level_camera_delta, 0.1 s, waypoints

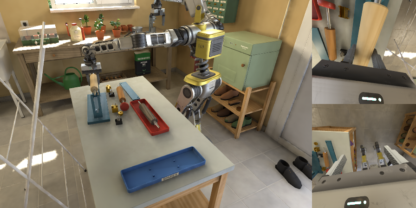R 12 308 1770, 0 100 0, 76 0 64, 110. L -382 541 1165, 0 100 0, -96 0 -28, 44. Base. Camera 720, 0 51 86, 100 0 0

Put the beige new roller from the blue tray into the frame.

R501500501 L500513500500500499490 B500500500
